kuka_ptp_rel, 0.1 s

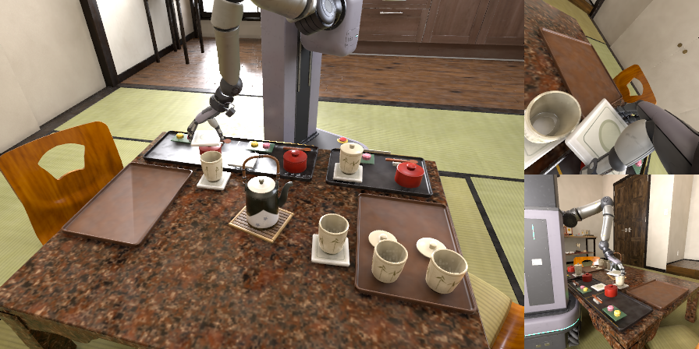R joints 26 119 42 124 2 39 30, -140 -449 456, 1 0 -100, -75 -66 -1, 81, tips 12 -11 103, 18 93 102, 3 92 104, -10 92 101. Torso joints 442. Base. Camera 632 -1063 996, -53 61 -58, 77 64 -3

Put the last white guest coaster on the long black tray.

PTP_REL {A1 6.25, A2 -0.98, A3 -7.60, A4 -4.83, A5 -1.87, A6 -2.11, A7 3.32}
GRIP(75.5)
